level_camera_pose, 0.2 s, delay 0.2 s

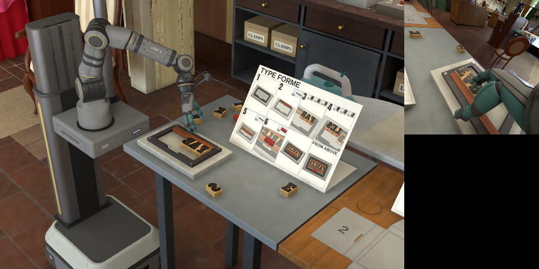R -18 954 1581, 40 92 -1, -34 14 -93, 63, tips 13 1 105, 18 77 105, 3 78 105. Base. Camera 1044, 0 53 84, 100 0 0
R496739645540592499466514407063t500500500i500500500m500500500 B500500500

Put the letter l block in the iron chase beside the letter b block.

R505738659541591506514500401064
